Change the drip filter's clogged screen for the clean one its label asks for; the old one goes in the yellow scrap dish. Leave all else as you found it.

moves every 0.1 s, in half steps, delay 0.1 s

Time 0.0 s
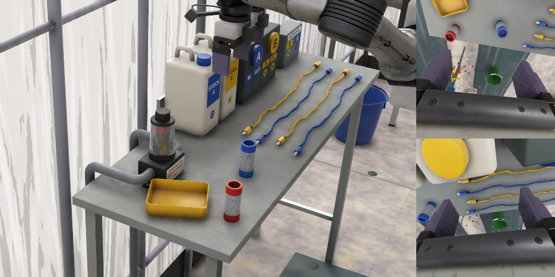C530 R537686704500600500547500588094e595650760 L520661612500600500547500588094e569605547

hold
L490504501
L474510505
L461532507
L453562510
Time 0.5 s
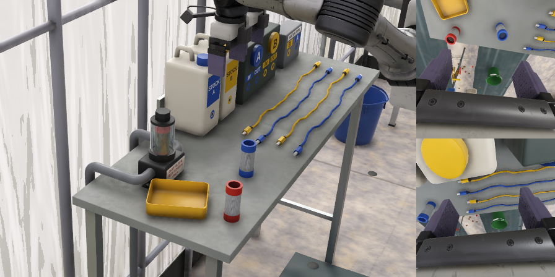C530 R536686704500600500547500588094e595650760 L514665613500600500547500588094e566605549

L453586510
L455594508500502500500
L463580507
L471556506
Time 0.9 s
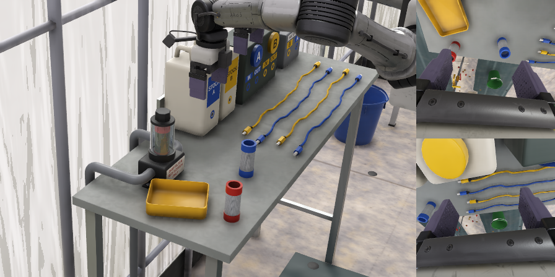C530 R536686704500600500547500588094e595650760 L506683614501600500547500588094e557610556

L480532503
hold
hold
hold
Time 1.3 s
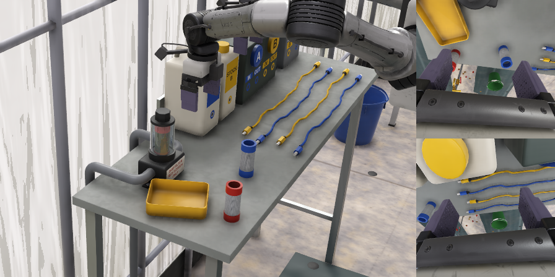C530 R537686704500600500547500588094e595650760 L504685614500600500547500588094e555611557

hold
L484502504500508500464
L463506507500516500500
L435516510500524500500
L415528513500532500500
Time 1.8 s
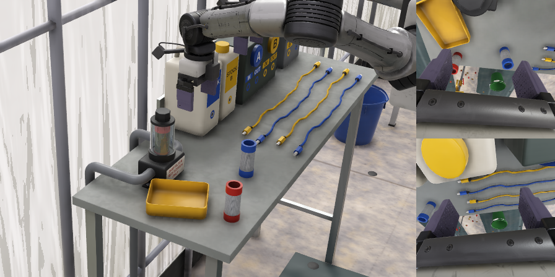C530 R537686704500600500547500588094e595650760 L499686615500600500554500584094e551612562

L417544513500536502500
L431554509500534502500
L458550505500528502500
L482536502500522502500
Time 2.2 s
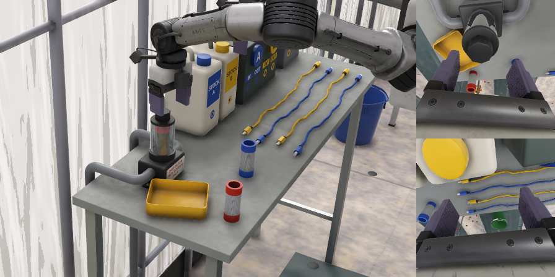C530 R536686704500600500547500588094e595650760 L483696618501600500574500567060e542619571

L496518501
hold
L500500500500500500500
L500500500500500500460
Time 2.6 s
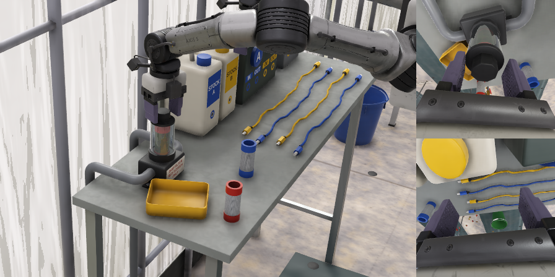C530 R537686704500600500547500588094e595650760 L482699618500600500577500563058e541620571

L500500500500500500460
L500500500500500500460
L500500500500500500460
L500500500500500500460
L502500502500500498463
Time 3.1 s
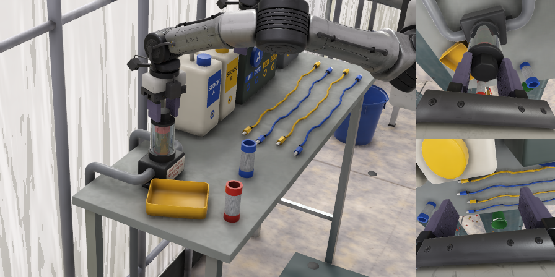C530 R536686704500600500547500588094e595650760 L482699618500600500577500563037e541620571

hold
hold
L502500502502470500500
L502500502502438500500
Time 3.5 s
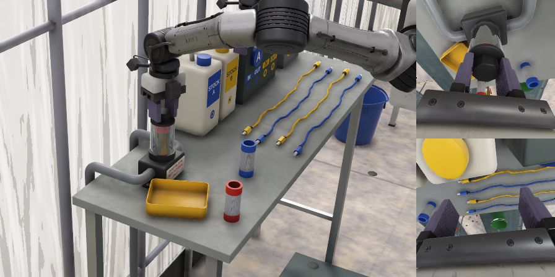C530 R536686704500600500547500588094e595650760 L482699618500600500569500573037e541620572

L502500502502408500500
L502500502502390500500
L502500502502382500500
L502500502502382500500e501472526
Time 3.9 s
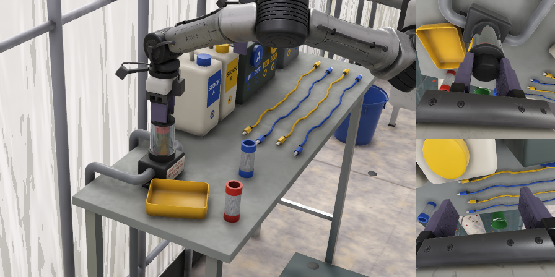C530 R536686704500600500547500588094e595650760 L482699617500600500500500600037e541616575

L502500502502382500500
L502500502502382500500e502482518
L502500502502382500500e501490510
L502500502502382500500e500498500
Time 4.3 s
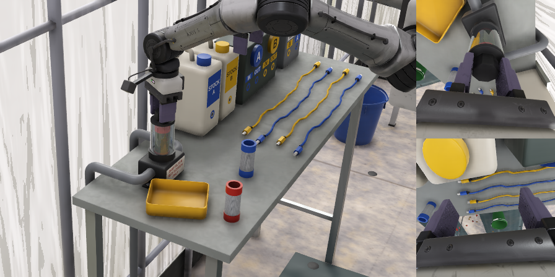C530 R536686704500600500547500588094e595651760 L482698617500600500426500567037e542612579

L502500502502382500500e499504494
L502500502502382500500e499502496
L500500502500384500500e501502496
L501500504500386500500
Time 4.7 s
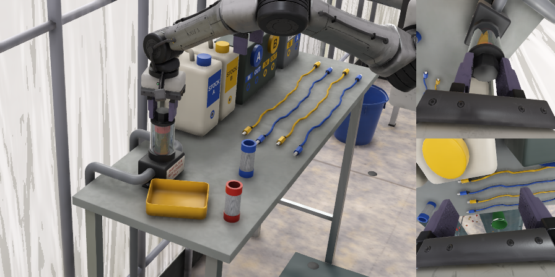C530 R536686704500600500547500588094e595650760 L482698617500600500400500500037e541612579

L500500502500398500500
L500500502500420502514
L500500502500454502500
L500500502500482500500
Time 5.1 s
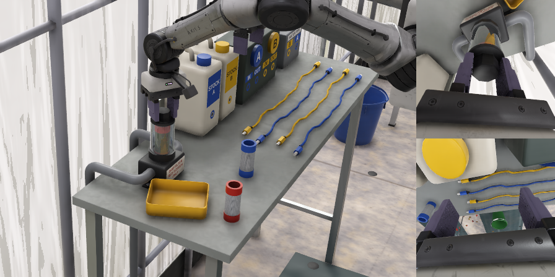C530 R536686704500600500547500588094e595650760 L482698617500600500416500446037e542610581

hold
hold
hold
hold
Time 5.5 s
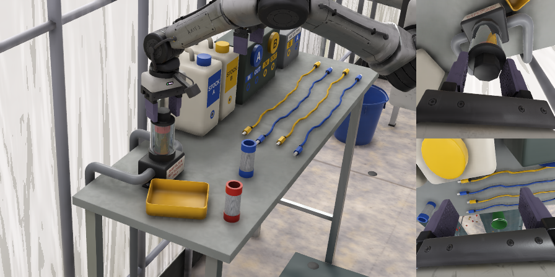C530 R537686704500600500547500588094e595650760 L482698618500600500417500445051e542610582

hold
hold
L500500500500528500500
L500500500500558500500
L500500500500586500500
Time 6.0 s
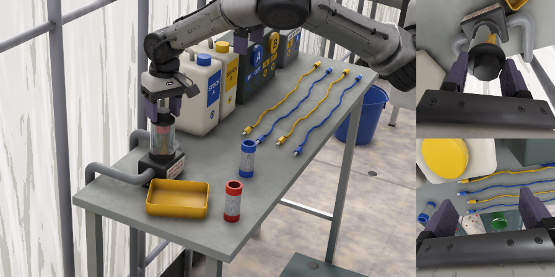C530 R536686704500600500547500588094e595650760 L482698618500600500410500456051e542611580

L500500500500604500500
L500500500500614500500
L500502500500616500500
L500500500502616500500
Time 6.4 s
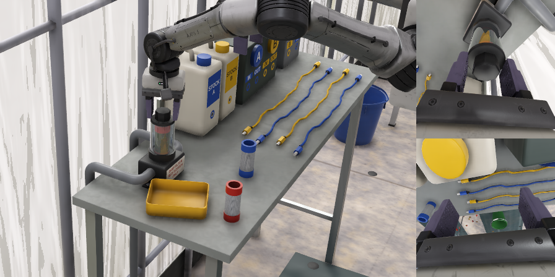C530 R537686704500600500547500588094e595650760 L482698618500600500408500538051e541616575

L500500500500616500500
L500500500500616500500
L500500500500616500500
L500500500500616500500
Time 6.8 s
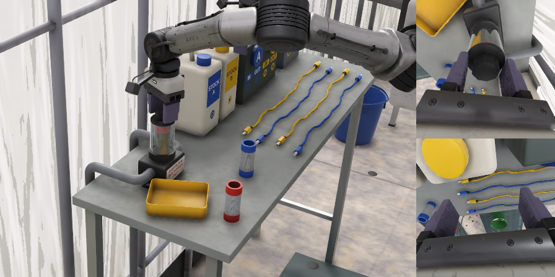C530 R537686704500600500547500588094e595650760 L482698618500600500466500594051e541621571

L500500500500616500500
L500500500500616500500
L498500500500616500500
L500500500500616500500
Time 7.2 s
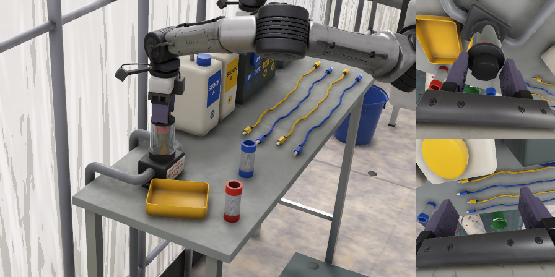C530 R537686704500600500547500588094e595650760 L482698618500600500547500588051e541625568

L500500500500616500500e500504498
L500502500500616500500
L500500500500616500500
L500500500500616500500e500498502
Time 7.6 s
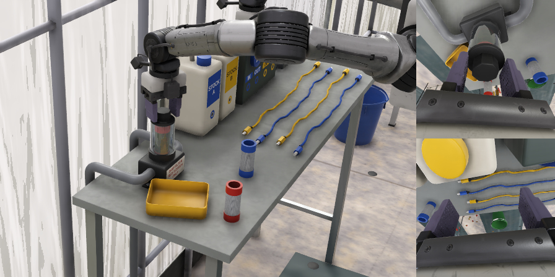C530 R537686704500600500547500588094e595650760 L482698618500600500594500534051e541626567

L500500500500616500500e501490506
L500498500500616500500
L500500500500618500500e500500500
L500502500500618500500e500496502
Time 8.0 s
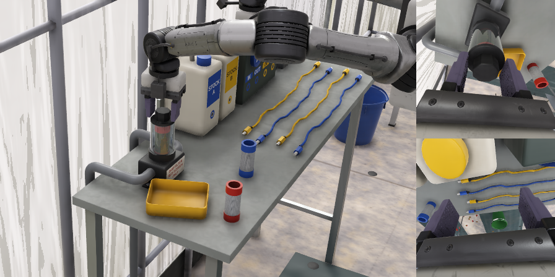C530 R536686704500600500547500588094e595650760 L482698618500600500589500454051e541626568

L500500500500616502500
L500500500500616502500
L500500500500614500500e500498502
L500500500500598500500
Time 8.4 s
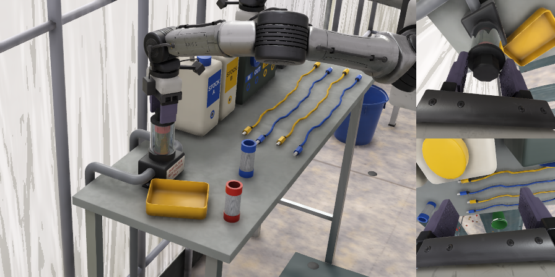C530 R537686704500600500547500588094e595650760 L482699618500600500515500401051e541626568

L498498500500574500500
L500500500500542500500
L500500500500516500500
hold
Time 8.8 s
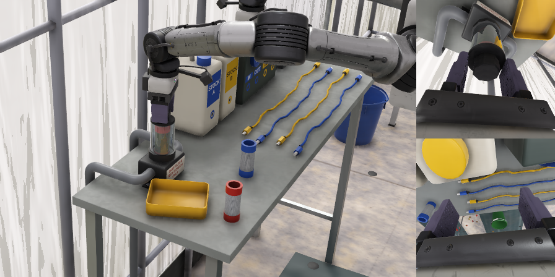C530 R537686704500600500547500588094e595650760 L482698618500600500480500402051e541626568

L500500500500500500460
L500500500500498500460
L500500500500500500460
L500500500500500500500
hold
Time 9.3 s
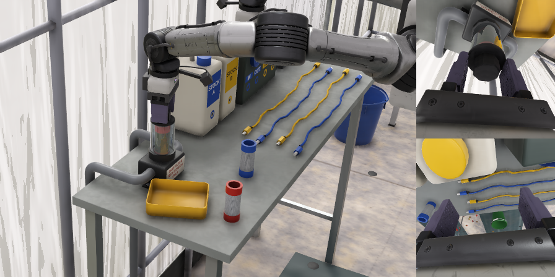C530 R537686704500600500547500588094e595650760 L482698618500600500480500402039e541626568

L500500500500500500460
L500500502500500500463
hold
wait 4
L500500502500464500500
